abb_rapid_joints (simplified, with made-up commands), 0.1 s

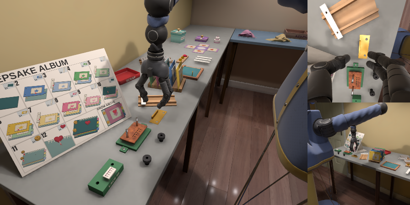R joints 108 28 -115 126 -67 2 5, 590 -64 90, 2 2 -100, -100 -1 -2, 47, tips 0 -36 176, 15 34 178, -15 34 178. Torso joints 660. Base. Camera 303 551 509, 36 -77 -54, -90 -43 1
MoveAbsJ [108.1,27.5,-115.0,125.8,-66.6,2.3,5.2], v10, fine, tool0;
g_MoveTo 47.4;
Set_thumb [0.0,-36.1,176.5];
Set_index [15.2,34.1,178.0];
Set_middle [-15.2,33.6,178.3];
Set_torso [660.3];
Set_base [0.0,0.0,0.0];

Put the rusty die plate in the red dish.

MoveAbsJ [108.4,23.3,-112.7,125.5,-67.1,0.9,9.5], v300, fine, tool0;
g_MoveTo 50.9;
Set_thumb [0.0,-37.7,176.4];
Set_index [15.2,36.1,177.9];
Set_middle [-15.2,35.5,178.2];
Set_base [0.0,-0.1,0.0];
